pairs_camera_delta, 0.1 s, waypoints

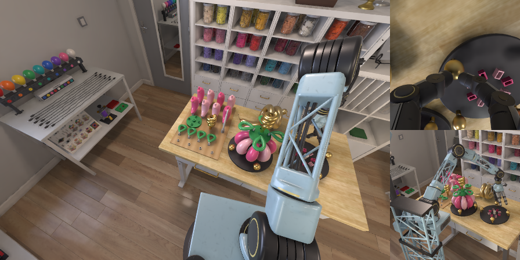R 676 22 927, -2 68 73, 60 59 -54, 7, tips 0 -15 176, 30 125 157, 0 15 178, -30 124 157. Base. Camera 849, 0 -61 -79

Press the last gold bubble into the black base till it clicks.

position x=+0 y=+3 z=+4 rotation rx=-0.4 ry=-0.1 rz=+0.1 grip=-2 thumb thumb_x=+0 thumb_y=+2 thumb_z=-1 index index_x=+0 index_y=-1 index_z=+0 middle middle_x=+0 middle_y=-1 middle_z=+0 ring ring_x=+0 ring_y=-1 ring_z=+0 | base forward=+0 left=+0 turn_left=+0.1
